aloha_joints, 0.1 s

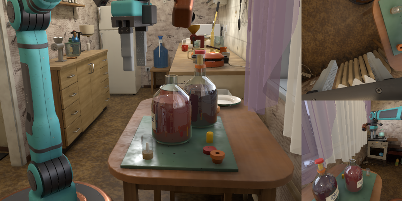R joints 29 -5 89 0 96 -29, 534 -258 360, 0 0 -100, 0 100 0, 62. Camera 762 -828 442, -31 91 -26, 95 32 -3
[0.500, -0.082, 1.553, 0.000, 1.670, -0.499, 0.57]

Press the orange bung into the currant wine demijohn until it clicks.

[0.451, -0.086, 1.589, 0.000, 1.638, -0.451, 0.57]
